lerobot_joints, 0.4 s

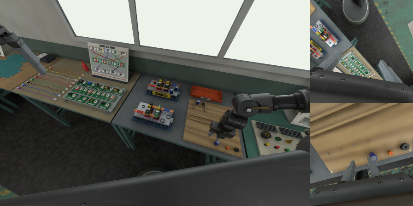R joints 85 66 -123 130 -60 -25 -2, 308 -398 901, 0 0 -100, -51 -86 0, 36. L joints 161 37 -130 114 -80 51 165, 400 320 1362, 0 0 -100, -22 98 0, 110. Torso joints 844. Base. Camera 124 -11 1532, 61 -8 -79, -14 -99 0
{"right_j1.pos": 84.7, "right_j2.pos": 66.4, "right_j3.pos": -123.1, "right_j4.pos": 130.0, "right_j5.pos": -60.4, "right_j6.pos": -25.2, "right_j7.pos": -2.1, "right_grip.pos": 33, "left_j1.pos": 160.6, "left_j2.pos": 37.0, "left_j3.pos": -130.2, "left_j4.pos": 114.4, "left_j5.pos": -79.9, "left_j6.pos": 50.9, "left_j7.pos": 164.5, "left_grip.pos": 100, "t1.pos": 843.9, "forward.pos": 0.0, "left.pos": 0.0, "turn_left.pos": 0.0}

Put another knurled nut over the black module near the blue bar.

{"right_j1.pos": 80.8, "right_j2.pos": 84.6, "right_j3.pos": -123.4, "right_j4.pos": 123.8, "right_j5.pos": -53.1, "right_j6.pos": -22.8, "right_j7.pos": -31.4, "right_grip.pos": 33, "left_j1.pos": 160.6, "left_j2.pos": 37.0, "left_j3.pos": -130.3, "left_j4.pos": 114.4, "left_j5.pos": -79.9, "left_j6.pos": 50.8, "left_j7.pos": 164.5, "left_grip.pos": 100, "t1.pos": 843.9, "forward.pos": 0.0, "left.pos": 0.0, "turn_left.pos": 0.0}
